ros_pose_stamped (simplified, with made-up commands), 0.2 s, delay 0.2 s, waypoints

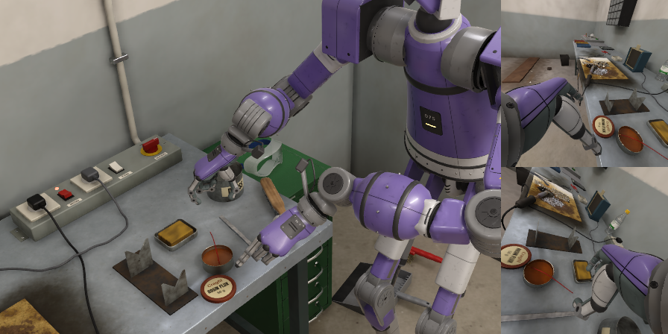R 426 -323 117, 0 0 -100, 82 -57 0, 42, tips 15 8 118, 15 86 118, 7 44 74, -10 40 66. L 503 -102 147, 9 -61 -79, -99 -13 -1, 66, tips 15 9 124, 15 -101 125, 6 -44 74, -10 -40 66. Camera 1160 637 1031, -55 -62 -57, -71 70 -7
right_pose: {position: {x: 0.4264, y: -0.3229, z: 0.1166}, orientation: {x: -0.886, y: -0.465, z: 0.001, w: 0.001}}
right_gripper: {position: 0.0417}
right_thumb: {thumb_x: 0.0149, thumb_y: 0.0080, thumb_z: 0.1177}
right_index: {index_x: 0.0146, index_y: 0.0857, index_z: 0.1183}
right_middle: {middle_x: 0.0066, middle_y: 0.0438, middle_z: 0.0740}
right_ring: {ring_x: -0.0100, ring_y: 0.0399, ring_z: 0.0663}
left_pose: {position: {x: 0.5032, y: -0.1021, z: 0.1471}, orientation: {x: 0.710, y: -0.625, z: 0.247, w: 0.210}}
left_gripper: {position: 0.0661}
left_thumb: {thumb_x: 0.0148, thumb_y: 0.0088, thumb_z: 0.1240}
left_index: {index_x: 0.0151, index_y: -0.1010, index_z: 0.1252}
left_middle: {middle_x: 0.0061, middle_y: -0.0436, middle_z: 0.0739}
left_ring: {ring_x: -0.0100, ring_y: -0.0398, ring_z: 0.0658}

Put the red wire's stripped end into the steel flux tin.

finished: true
